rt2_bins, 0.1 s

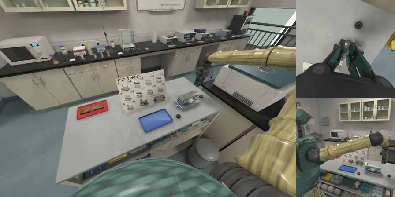R 735 -631 163, 0 0 -100, -98 -19 0, 15. Base. Head -14 44. Camera 130 -21 687, 70 -17 -70, -24 -97 0

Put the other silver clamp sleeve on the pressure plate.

0 117 139 131 128 128 128 255 128 128 128 128 128
